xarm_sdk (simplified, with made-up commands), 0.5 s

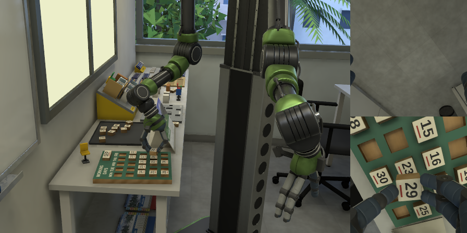R 318 -123 89, 0 -1 -100, 57 -82 1, 25, tips 0 -21 145, 12 22 146, -12 21 147. L 442 594 234, 0 0 -100, -100 0 0, 126, tips 0 75 145, 12 -74 147, -12 -74 147. Base. Camera 1198 956 720, -64 -69 -33, -74 67 3
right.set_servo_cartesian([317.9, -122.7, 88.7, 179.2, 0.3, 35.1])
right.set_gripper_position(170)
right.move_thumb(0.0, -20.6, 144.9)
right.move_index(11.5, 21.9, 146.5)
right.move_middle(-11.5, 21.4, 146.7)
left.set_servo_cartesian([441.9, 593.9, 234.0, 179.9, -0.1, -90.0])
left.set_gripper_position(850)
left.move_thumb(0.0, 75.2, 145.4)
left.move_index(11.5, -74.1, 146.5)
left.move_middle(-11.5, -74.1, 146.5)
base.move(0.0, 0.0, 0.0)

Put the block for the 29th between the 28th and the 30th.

right.set_servo_cartesian([319.5, -51.1, 65.0, 179.9, -0.2, 49.7])
right.set_gripper_position(71)
right.move_thumb(0.0, -11.6, 141.9)
right.move_index(11.5, 12.9, 143.5)
right.move_middle(-11.5, 11.4, 143.7)
left.set_servo_cartesian([441.8, 594.0, 233.8, 179.8, -0.1, -90.0])
